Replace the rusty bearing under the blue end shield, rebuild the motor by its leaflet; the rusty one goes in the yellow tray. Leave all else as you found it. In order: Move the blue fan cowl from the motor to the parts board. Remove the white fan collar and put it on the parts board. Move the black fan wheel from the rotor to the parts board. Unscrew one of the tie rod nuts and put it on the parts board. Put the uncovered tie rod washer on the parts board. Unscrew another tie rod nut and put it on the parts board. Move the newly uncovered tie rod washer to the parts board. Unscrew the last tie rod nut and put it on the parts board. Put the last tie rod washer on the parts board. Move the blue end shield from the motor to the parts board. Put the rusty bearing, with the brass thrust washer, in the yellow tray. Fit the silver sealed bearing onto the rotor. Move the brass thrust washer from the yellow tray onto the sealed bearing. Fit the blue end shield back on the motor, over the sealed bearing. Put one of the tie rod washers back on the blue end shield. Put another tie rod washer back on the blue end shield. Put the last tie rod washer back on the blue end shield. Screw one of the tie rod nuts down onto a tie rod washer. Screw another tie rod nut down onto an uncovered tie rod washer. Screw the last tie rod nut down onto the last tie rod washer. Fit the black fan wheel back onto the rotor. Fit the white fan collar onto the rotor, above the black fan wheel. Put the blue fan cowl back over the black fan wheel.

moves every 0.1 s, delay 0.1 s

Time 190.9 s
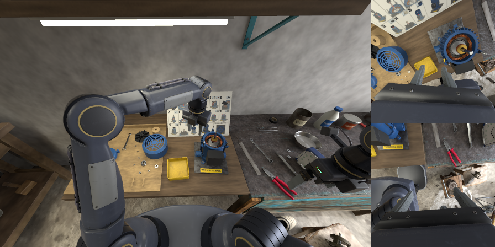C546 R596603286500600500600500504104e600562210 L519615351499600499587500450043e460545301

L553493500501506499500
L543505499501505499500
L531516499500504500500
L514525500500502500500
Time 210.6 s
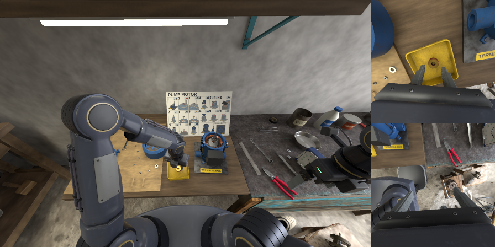C546 R596603286500600500600500504104e600562210 L492668330500600500595501469042e452547304

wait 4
L499500500
hold
hold
hold
L499507499500499499500
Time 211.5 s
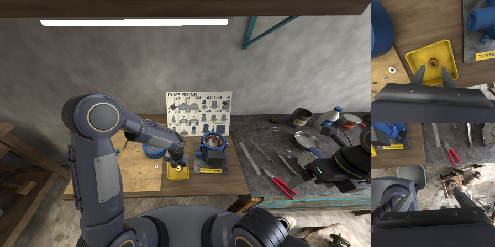C546 R596603286500600500600500504104e600562210 L492668330499600500595501469042e452547304

L498515499
L498516499
L499510499
L499505499
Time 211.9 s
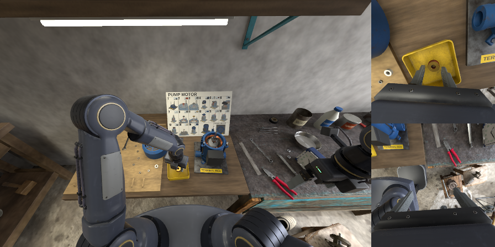C546 R596603286500600500600500504104e600562210 L491673330500600500595500469042e455549307

hold
hold
L500499499500500500495
hold
hold
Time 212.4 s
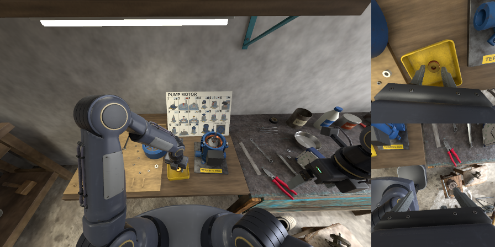C546 R596603286500600500600500504104e600562210 L492674330500600500595500469042e455550307

hold
L499500499500500500495
hold
L499499500500500500496
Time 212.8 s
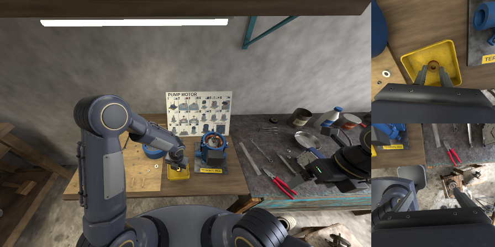C546 R596603286500600500600500504104e600562210 L492674330500600500595500469032e455550307

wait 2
L499500499
hold
L499500498
L498500495
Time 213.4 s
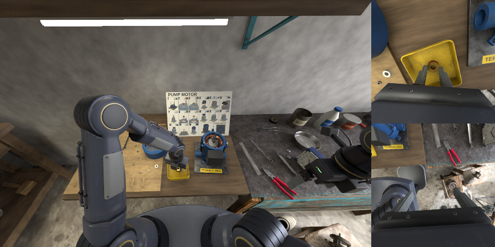C546 R596603286500600500600500504104e600562210 L491674330500600500595500469030e455550307

L497500493
L496500492
L497500493
L498502495
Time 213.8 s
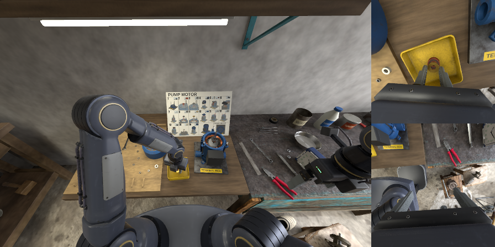C546 R596603286500600500600500504104e600562210 L491674327500600500595500469030e455549306

L499503498
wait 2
L499501499
hold
L499499499500500500490
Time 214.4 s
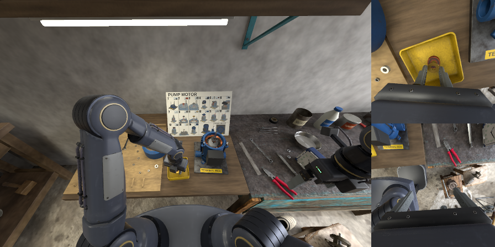C546 R596603286500600500600500504104e600562210 L490674327500600500595500469030e455549306

L499491499500500500490
L499480499500500500490
L499467500
L500457500
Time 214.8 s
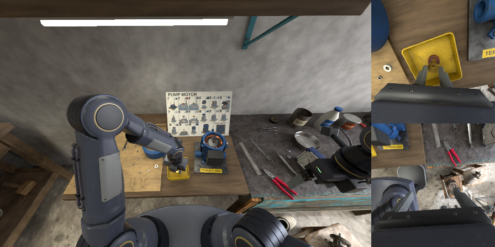C546 R596603286500600500600500504104e600562210 L490669327500600500595500469029e451545302

L503449501500501500500
L506447502500502500500
L514449506500503500500
L523454511499504500500
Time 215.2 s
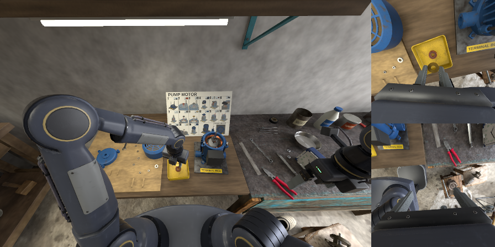C546 R596603286500600500600500504104e600562210 L492649328500600501595500468029e444539291

L531458515499506500500
L535461517500507500500
L536464517500507500500
L537465517500507500500
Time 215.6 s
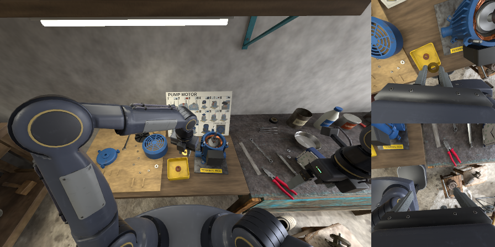C546 R596603286500600500600500504104e600562210 L505631334500600500592500460029e449540292

L537464517500507500500
L537465517501506500500
L540470519501507499500
L542479520500507499500
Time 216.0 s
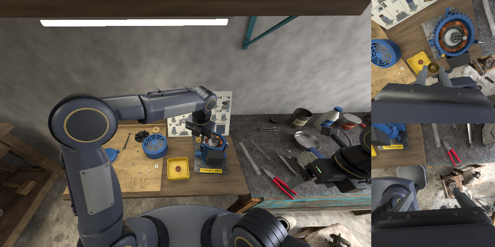C546 R596603286500600500600500504104e600562210 L521617341500600500587500452029e460543298

L540491520500506500500
L536500517501505500500
L522508510501504500500
L508512504
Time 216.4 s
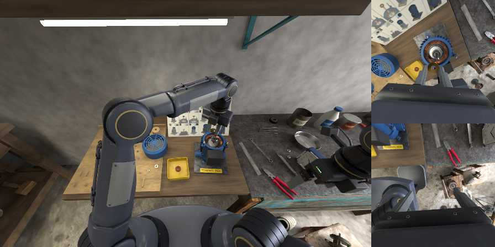C546 R596603286500600500600500504104e600562210 L537614349500600500583500444029e473551304

L501509501
hold
hold
L499499499
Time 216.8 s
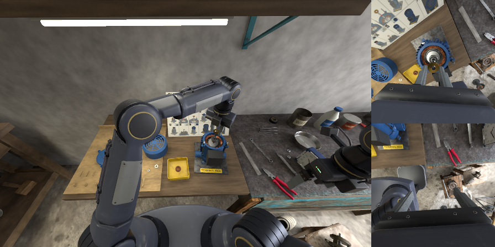C546 R596603286500600500600500504104e600562210 L538617350500600500582500443029e474552305

hold
L499501499
L499504499
L498505499
L498504499
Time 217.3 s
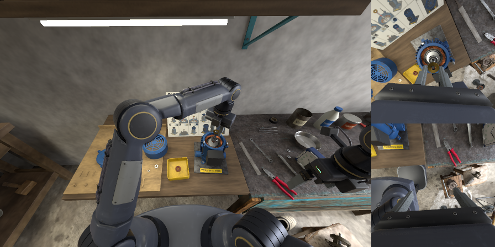C546 R596603286500600500600500504104e600562210 L538618350500600500582500443029e474552305

hold
L499501498
hold
L499499499
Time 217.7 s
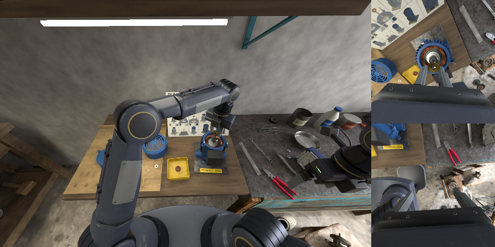C546 R596603286500600500600500504104e600562210 L538619350500600500582500443029e474552305

L499500499
L499505499
L499511499e498504505
L499515500
L499517499
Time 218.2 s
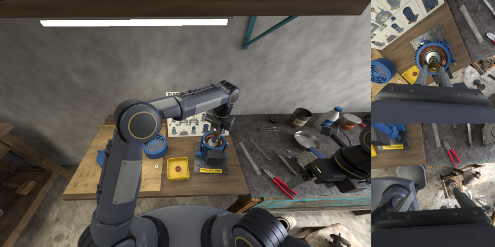C546 R596603286500600500600500504104e600562210 L538622350500600500582500443029e473553307

L499516499
L499514499
L499511499
L499508499
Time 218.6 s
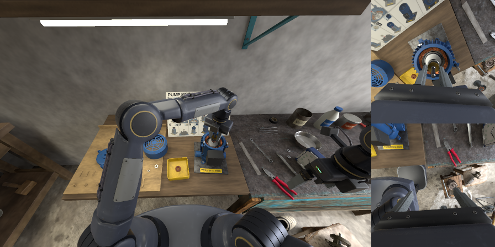C546 R596602286500600500600500504104e600562210 L538629350500600500582500443029e474554308

hold
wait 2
L499500499500500500510
L499500499500500500509
hold
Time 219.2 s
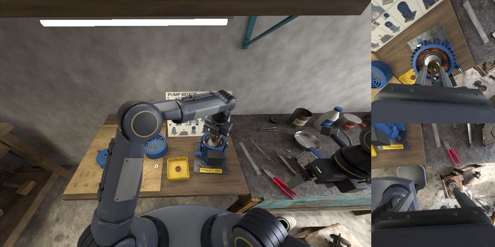C546 R596603286500600500600500504104e600562210 L538630350500600500582500443029e474554308

hold
hold
hold
L499493499
L499482499
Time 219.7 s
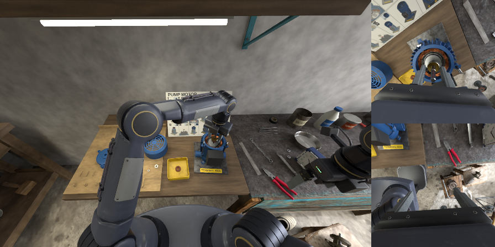C546 R596602286500600500600500504104e600562210 L538630350500600500582500443038e474554308

L499468499
L498456498
L486460498500498500519
L466476499500496499500
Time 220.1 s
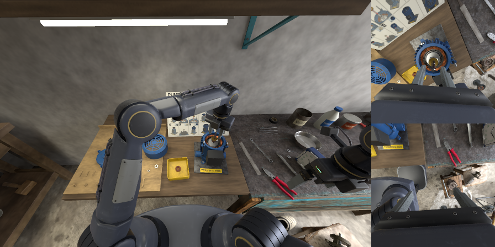C546 R596603286500600500600500504104e600562210 L538616350500600500582500443038e472551304

L449495499500494500500
L443505499500494500500
L446511498500494500500
L447515499500493500500
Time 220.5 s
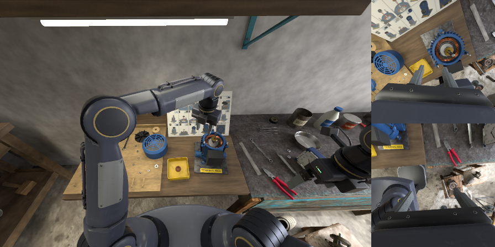C546 R596602286500600500600500504104e600562210 L521614350500600500586500449053e460545301

L445517499500493500500
L446517499499494500500
L445517498499494500500
L447517498500493500500
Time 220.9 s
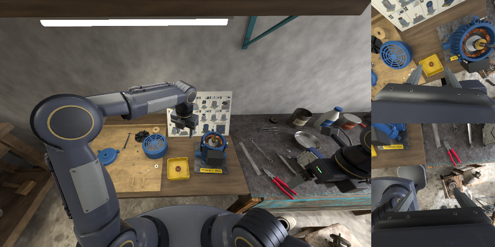C546 R596602286500600500600500504104e600562210 L496622349501600500591499458057e443541294

L446517499500493501500
L447516499500494501500
L446517499500494500500
L445517499500493500500
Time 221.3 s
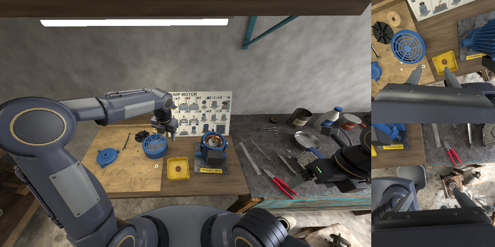C546 R596602286500600500600500504104e600562210 L474629349500600500594500467057e433540288

L447517499500494500500
L447517499500494500500
L447517499500494500500
L447517499501493501500
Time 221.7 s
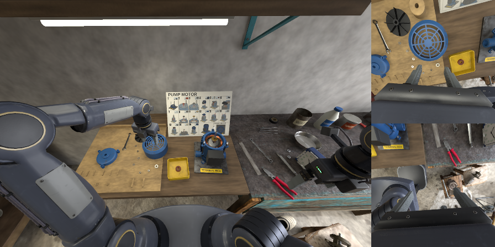C546 R596602286500600500600500504104e600562210 L452637349501600500597499476057e427540285

L447517499501493501500
L447517498500494500500
L446517499500494500500
L446518499500493500500
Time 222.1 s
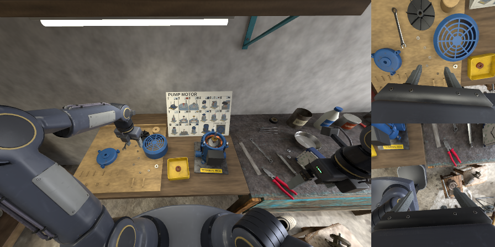C546 R596602286500600500600500504104e600562210 L430644348501600500599499485057e421542284

L447517499500493500500
L447517499500494501500
L446517499500494501500
L447518499500493500500
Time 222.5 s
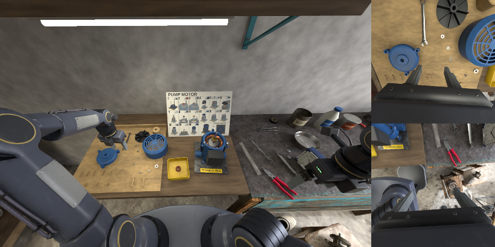C546 R596602286500600500600500504104e600562210 L408651348500600500600500494057e415546287

L451516499501494500500e481515507
L456516499501495501500e482515506
L467515499500496501500
L483515499
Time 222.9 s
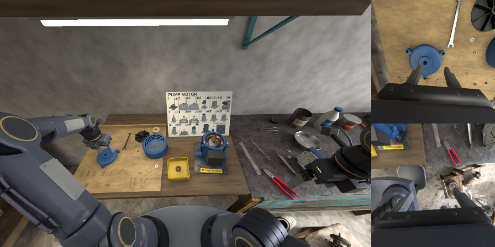C546 R596602286500600500600500504104e601562210 L389659348500600500600500503057e408552290

L494511499500499500500
L499506499
hold
hold
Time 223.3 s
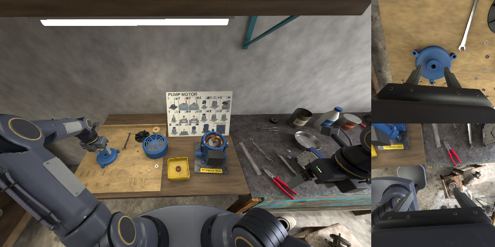C546 R596602286500600500600500504104e601562210 L386663348500600500600500504057e407554292

hold
hold
hold
L501499499
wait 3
L501506500
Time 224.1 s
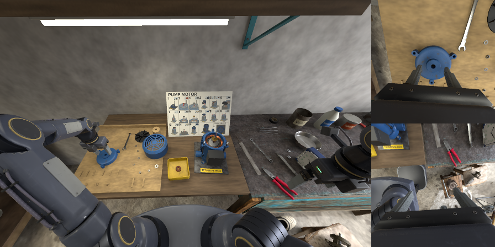C546 R596602286500600500600500504104e601562210 L386663348500600500600500504057e407554291

L501513500
L500514499
L500510499
hold
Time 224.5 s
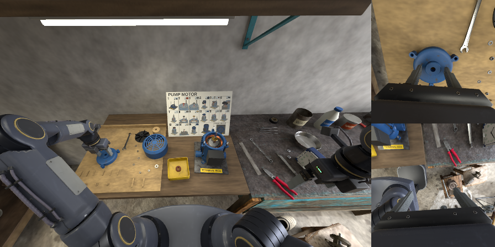C546 R596602286500600500600500504104e601562210 L386668348500600500600500504057e406556294

hold
hold
L500500500500500500495
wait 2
L500500499501500500495
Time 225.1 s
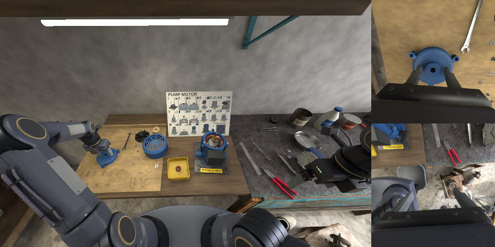C546 R596602286500600500600500504104e601562210 L386668348500600500600500504052e406556294

hold
L500500499500500500495
hold
L501501499500500500495
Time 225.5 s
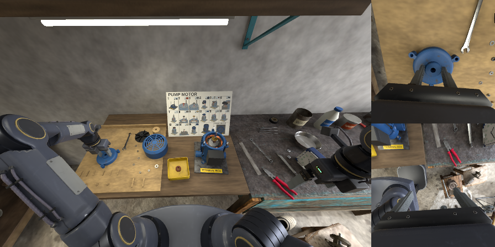C546 R596602286500600500600500504104e601562210 L386668348500600500600500504043e406556294

hold
hold
hold
hold
L501490499500500500490
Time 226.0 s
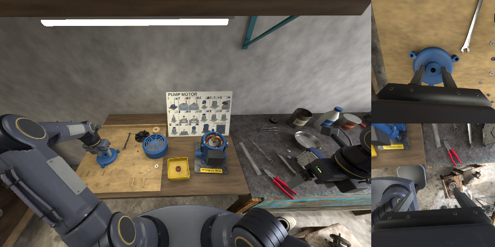C546 R596602286500600500600500504104e601562210 L386668348500600501600500504043e406556294

L504479499
L519471501500504500500
L538471500500508500500
L550472501500510500500
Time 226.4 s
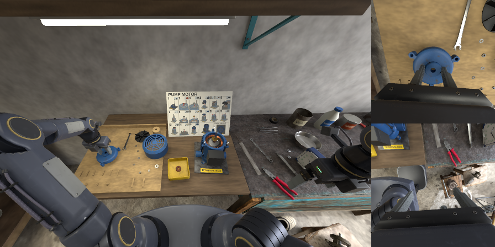C546 R596602286500600500600500504104e601562210 L394659348500600500600500499043e411551290

L552474500500511500500
L553476500500512499500
L553476500500512500500
L553476500500511500500
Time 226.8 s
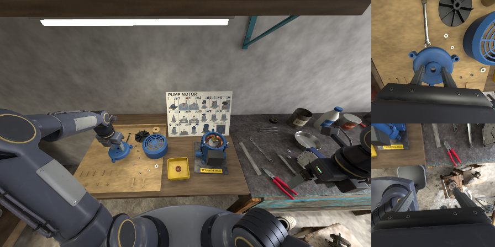C546 R596602286500600500600500504104e601562210 L416649349500600500598500482043e418544285

L553477500500511500500
L553476500500511499500
L554476500500511499500
L552477500500511500500
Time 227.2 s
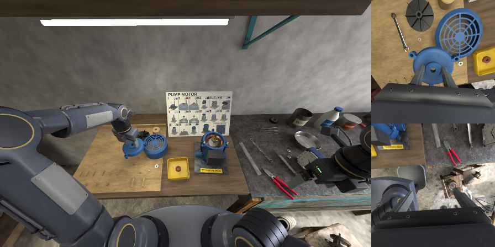C546 R596602286500600500600500504104e600562210 L438640349500600500594500467043e423541284

L553477500500512500500
L552477500500512499500
L553476500501511499500
L553476500501511500500
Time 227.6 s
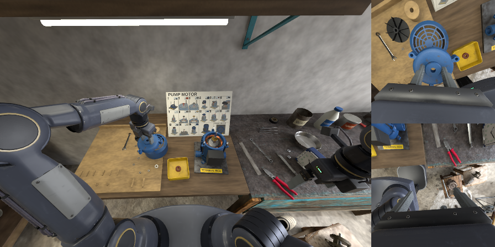C546 R596602286500600500600500504104e600562210 L459632349500600500588500452043e429540285

L554476500500512500500
L552477500500511500500
L552477500500511499500
L553477500500511499500
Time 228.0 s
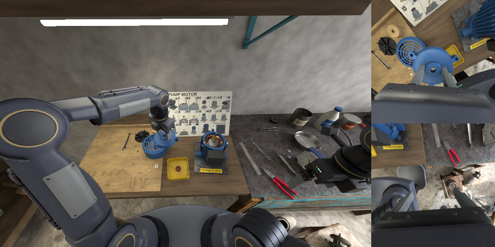C546 R596602286500600500600500504104e600562210 L482622350500600500578500438043e436540290

L552477500500511500500
L552476500501512500500
L552477500501511500500
L552477499500511499500
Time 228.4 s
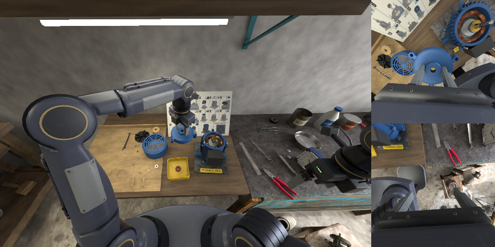C546 R596602286500600500600500504104e600562210 L504613350500600500567500426043e448542297

L552477499500511499500
L553479500500512499500
L553485500501511500500
L551492500501511500500
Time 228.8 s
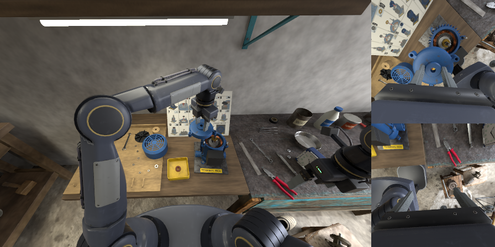C546 R596602286500600500600500504104e600562210 L526606351500600500554500416043e464548303

L542498499500509500500
L527505499500506499500
L512510499
L501507500
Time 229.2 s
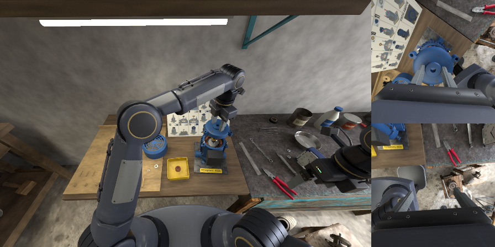C546 R596602286500600500600500504104e600562210 L539609351500600500546500411043e474553306

hold
hold
hold
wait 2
L497498498
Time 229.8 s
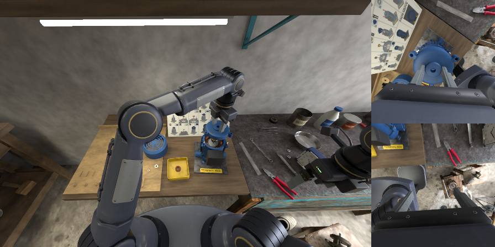C546 R596602286500600500600500504104e600562210 L539609351500600500546500411043e475553306

hold
hold
hold
L499502498
L499508498500499500500
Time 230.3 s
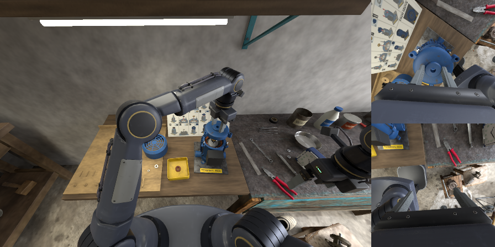C546 R596602286500600500600500504104e600562210 L539610351500600500547500411043e474553306

L499511499e497503505
L499511499
L499511499
L499512498
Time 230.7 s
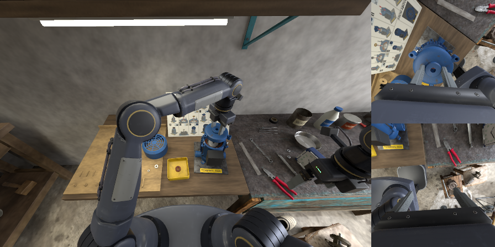C546 R596603286500600500600500504104e600562210 L539615351500600500547500412043e473554308

L498511498
L498509499
L499504499
hold
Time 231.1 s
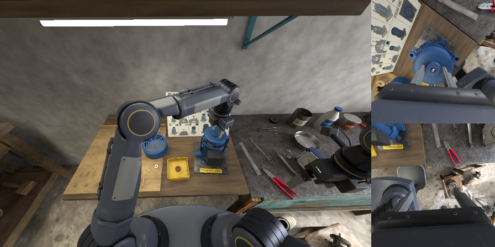C546 R596603286500600500600500504104e600562210 L539621351500600500547500412043e473555309

hold
hold
L499503499
L499509499
